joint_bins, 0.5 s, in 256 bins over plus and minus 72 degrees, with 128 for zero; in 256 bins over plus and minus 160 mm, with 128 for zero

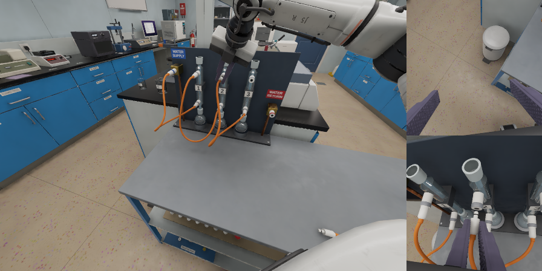R joints 122 44 -104 82 -94 77 -97, 644 -306 328, 58 -10 -81, -60 -72 -34, 15. L joints 152 64 -111 114 -71 95 -132, 417 300 362, 42 0 -91, 0 -100 0, 128. Torso joints 280. Base. Head -22 39. Camera 149 -32 500, 72 -29 -64, -37 -93 0

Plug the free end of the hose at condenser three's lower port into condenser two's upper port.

125 126 128 118 128 125 121 0 128 128 128 128 128 128 128 255 128 128 128 128 128 128
